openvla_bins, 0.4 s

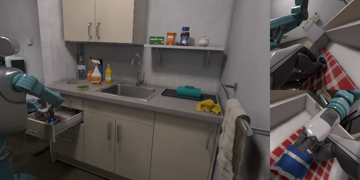R -760 262 1528, 30 95 4, -87 26 42, 0, tips 17 40 125, 22 54 126, 4 47 124. L -779 273 1481, 38 92 11, -85 31 42, 0, tips 18 -43 123, 22 -56 125, 8 -51 124. Base. Camera 706, 5 -97 -25

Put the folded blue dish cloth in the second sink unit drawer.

128 128 128 128 128 128 78 122 77 152 131 170 144 126 159 137 128 128 128 128 128 128 79 122 175 149 130 92 142 128 103 135 128 128 128
